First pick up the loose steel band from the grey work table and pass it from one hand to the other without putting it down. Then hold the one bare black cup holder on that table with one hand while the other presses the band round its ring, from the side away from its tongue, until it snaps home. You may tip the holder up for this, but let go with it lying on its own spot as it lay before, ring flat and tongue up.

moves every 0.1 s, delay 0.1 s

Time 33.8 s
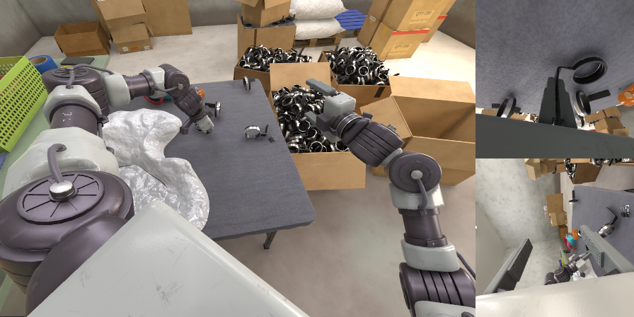C553 R549591372469520593519597485092e588611254 L470655402520592532448483583003e414566339

hold
hold
hold
L500499498500500500520
hold
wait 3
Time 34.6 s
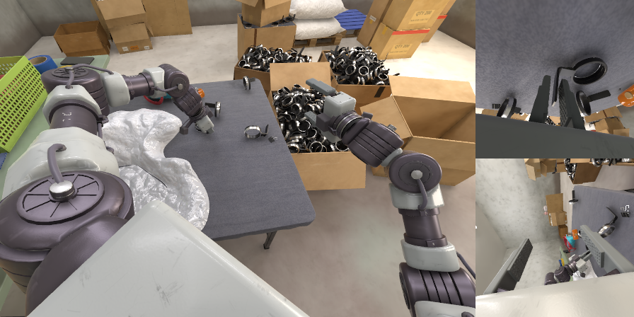C553 R549591372469520593519597485092e588611254 L470655401520593532448483583021e414566339

hold
L500498499
L500496498
L499492497
L497486495
L496479492500500500540
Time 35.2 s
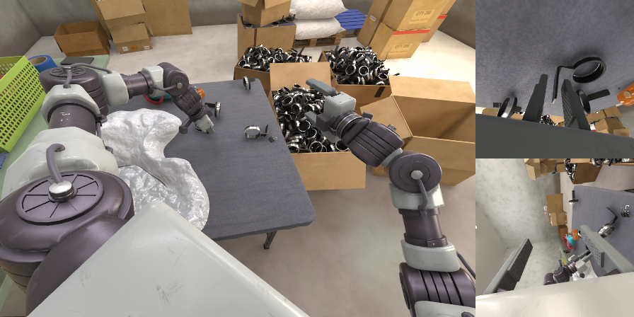C553 R549591372469520593519597485092e588611254 L470653401520593532448483583026e413566339

L494468488500500500540
L491457485500500500540
L490452483500500500540
L489451482500500500540
L490452483500500500532
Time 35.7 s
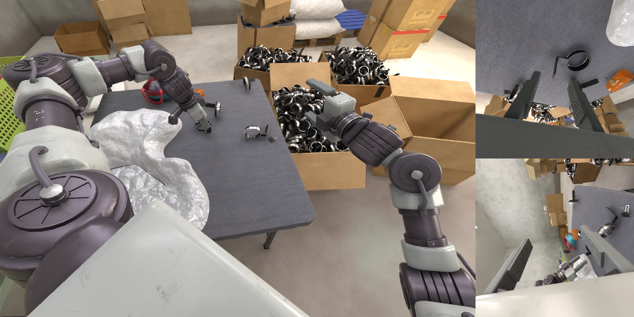C553 R549591372469520593519597485092e588611254 L465633394521592532447482583060e404558334

L490455484
L493464487
L495474490
L498485494
L499494497
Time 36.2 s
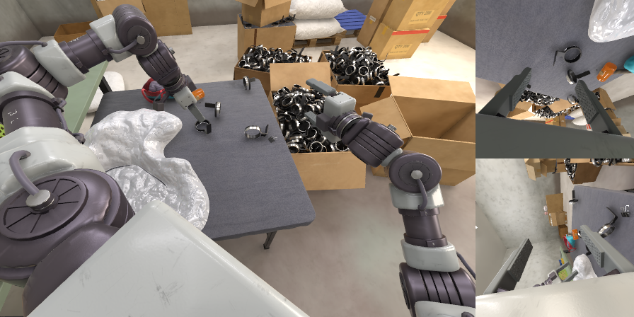C553 R549591372469520593519597485092e588611254 L462617389521592533447482583083e400554331

hold
hold
hold
hold
hold
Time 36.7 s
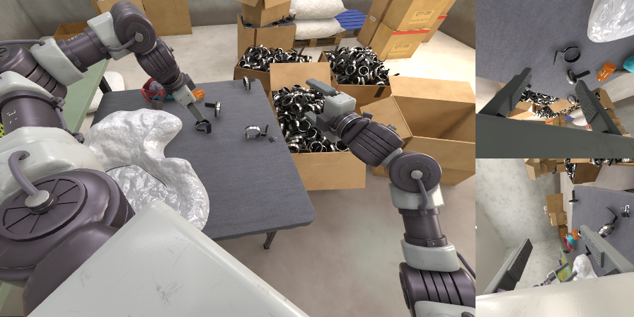C553 R549591372469520593519597485092e588611254 L462617388521592532447483583083e400553331

hold
hold
hold
hold
hold
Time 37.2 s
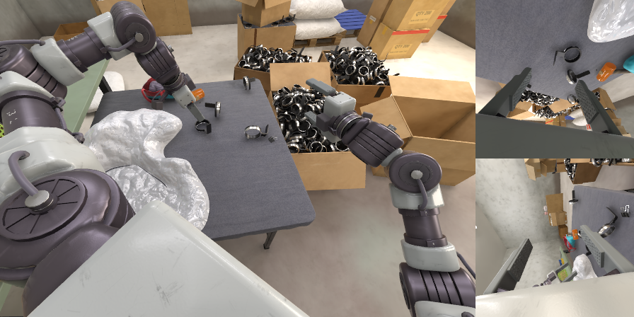C553 R549591372469520593519597485092e588611254 L462617388521592532447483583083e400553331

done
